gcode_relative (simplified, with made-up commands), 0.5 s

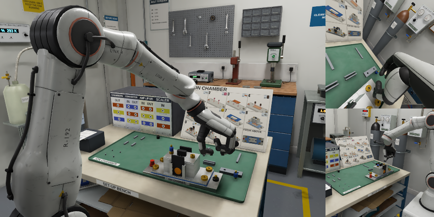R 595 -211 96, 0 1 -100, 36 -93 -1, 9, tips 25 45 154, 25 89 156, 9 62 105, -14 57 93, -30 55 85. Base. Camera -169 -343 491, 88 40 -27, 40 -91 -3

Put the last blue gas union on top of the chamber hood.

G91 G1 X8.6 Y-57.8 Z-30.5 A0.0 B0.1 C-23.6 S9.2
